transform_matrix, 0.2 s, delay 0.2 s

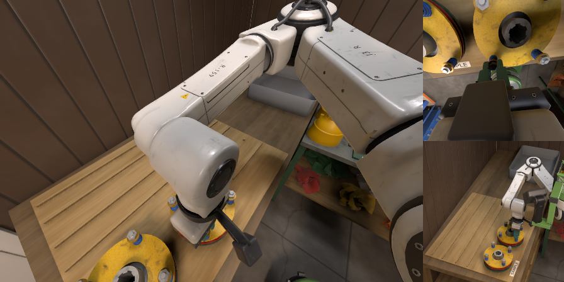R 571 54 945, 0 0 -100, 3 -100 0, 16. Base. Camera 493 130 1304, 44 -56 -70, -79 -62 0
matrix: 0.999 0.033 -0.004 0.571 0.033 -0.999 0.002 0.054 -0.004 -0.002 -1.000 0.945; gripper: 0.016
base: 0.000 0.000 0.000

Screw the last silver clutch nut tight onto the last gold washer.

matrix: 0.601 -0.800 -0.001 0.572 -0.800 -0.601 0.004 0.054 -0.004 -0.002 -1.000 0.946; gripper: 0.000
